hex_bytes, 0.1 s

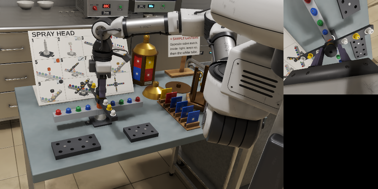R -104 459 890, -1 100 -1, 24 0 -97, 45. Base. Camera 590, 4 46 89, 100 -9 0

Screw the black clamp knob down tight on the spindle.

800800800802804784885800800800
